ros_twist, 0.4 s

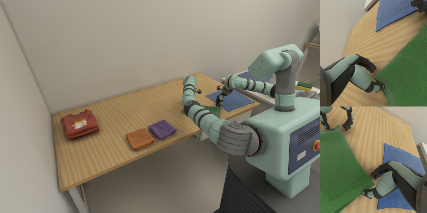R 558 -153 811, -25 33 -91, 84 -40 -37, 41, tips 12 12 105, 17 66 105, 3 66 105. L 709 -10 811, -4 20 -98, -70 69 17, 41, tips 12 -12 104, 18 -66 105, 3 -66 105. Base. Camera -200 691 1523, 74 -38 -55, -48 -88 -4

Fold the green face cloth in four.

right_twist: {linear: {x: 0.000, y: -0.002, z: 0.003}, angular: {x: 0.00, y: 0.00, z: 0.00}}
right_gripper: {position: 0.040}
right_thumb: {thumb_x: 0.000, thumb_y: 0.000, thumb_z: 0.000}
right_index: {index_x: 0.000, index_y: 0.000, index_z: 0.000}
right_middle: {middle_x: 0.000, middle_y: 0.000, middle_z: 0.000}
left_twist: {linear: {x: 0.001, y: 0.000, z: 0.001}, angular: {x: 0.00, y: 0.00, z: 0.00}}
left_gripper: {position: 0.040}
left_thumb: {thumb_x: 0.000, thumb_y: 0.000, thumb_z: 0.000}
left_index: {index_x: 0.001, index_y: 0.003, index_z: 0.000}
left_middle: {middle_x: 0.000, middle_y: 0.000, middle_z: 0.000}
cmd_vel: {linear: {x: 0.000, y: 0.000}, angular: {z: 0.000}}
